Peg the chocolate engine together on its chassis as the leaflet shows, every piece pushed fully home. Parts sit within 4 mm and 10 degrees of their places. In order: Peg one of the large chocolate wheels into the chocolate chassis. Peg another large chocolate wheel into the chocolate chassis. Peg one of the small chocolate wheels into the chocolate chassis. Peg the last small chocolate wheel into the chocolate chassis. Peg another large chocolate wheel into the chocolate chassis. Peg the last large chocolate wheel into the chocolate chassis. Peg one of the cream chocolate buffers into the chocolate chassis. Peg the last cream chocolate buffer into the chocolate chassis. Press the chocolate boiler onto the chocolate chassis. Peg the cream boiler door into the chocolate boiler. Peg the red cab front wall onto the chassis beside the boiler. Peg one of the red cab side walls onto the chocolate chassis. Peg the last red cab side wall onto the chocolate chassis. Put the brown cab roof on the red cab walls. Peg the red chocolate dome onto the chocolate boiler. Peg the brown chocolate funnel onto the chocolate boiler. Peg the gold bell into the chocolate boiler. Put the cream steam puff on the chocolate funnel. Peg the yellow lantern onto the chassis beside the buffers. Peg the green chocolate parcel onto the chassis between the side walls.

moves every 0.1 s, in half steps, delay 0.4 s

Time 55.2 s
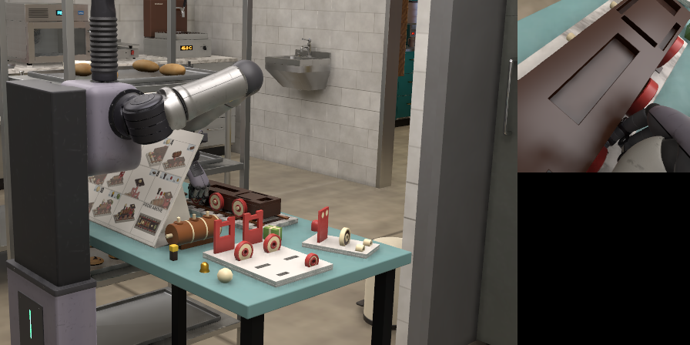C513 R458642792482587547562546437019t512518604i512560605m505538553r492536547e491552742

Rt501495500i500505500m500499504r500499503
Ri500505500m500500505r500499505
Rt500498500i500505500m500500505
R498500498i500505500m500500505r500499504
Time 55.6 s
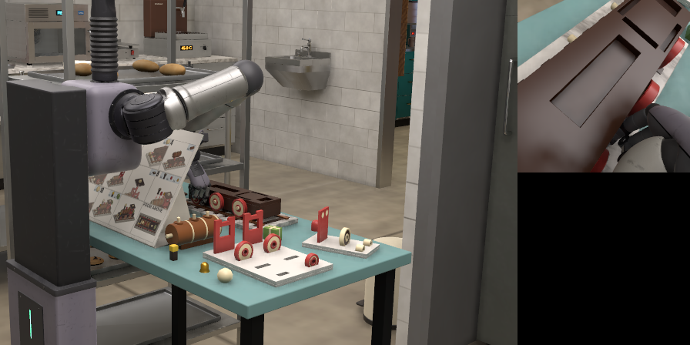C513 R459642793482587547562546437023t512515605i512563605m505538553r492535548e491552742

Ri500505500m500499504
Ri500506500r500500502
Rm500500502
Rr500500501
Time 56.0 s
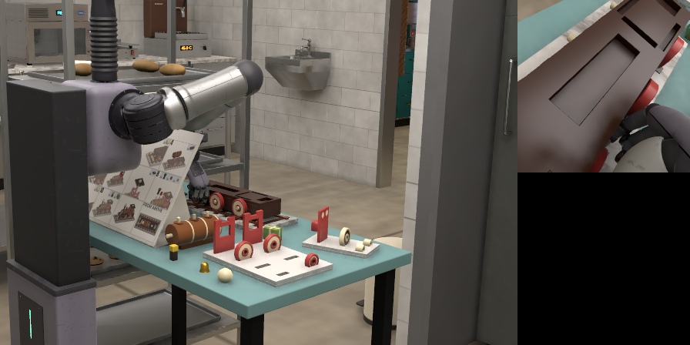C513 R458642792483587547563546437028t512511605i513565605m505537558r492534553e491552742

Ri499506500
hold
Ri499507500
hold
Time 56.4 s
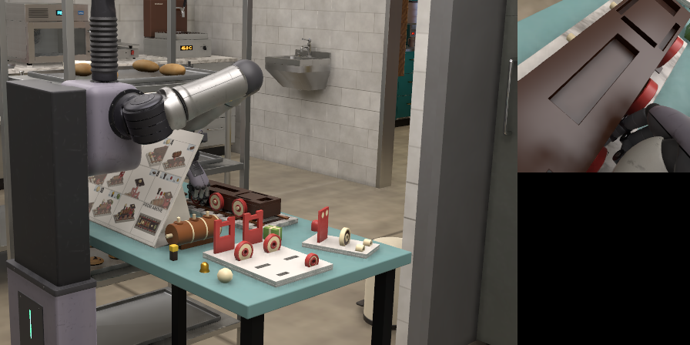C513 R458642792483587547563546437028t512511605i513566605m505536562r492534555e491552742

hold
Ri499507500
hold
Ri499508500
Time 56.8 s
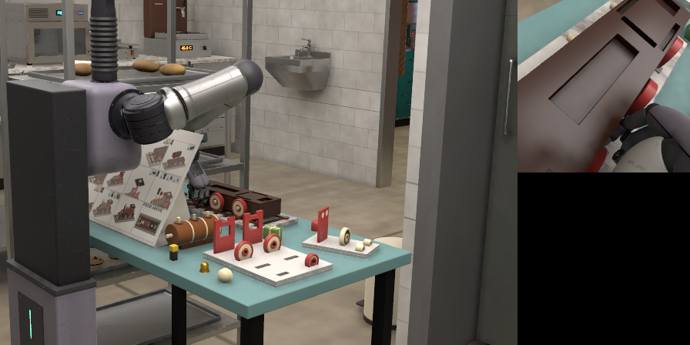C513 R458642792483587547563546437028t512511605i513567605m505537562r492534555e491552742

hold
hold
hold
hold
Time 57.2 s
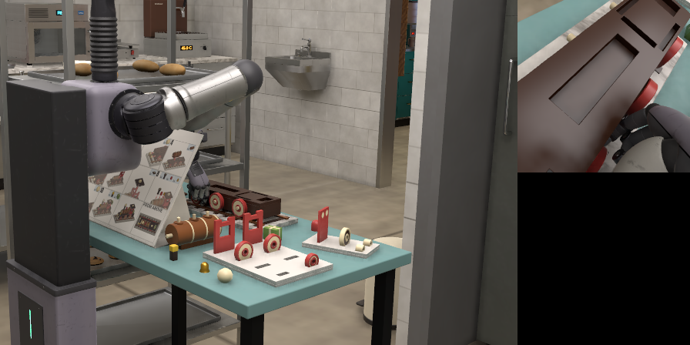C513 R458642792483587547563546437028t512511605i513567605m505537562r492534555e491552742

hold
hold
Ri499508499
hold
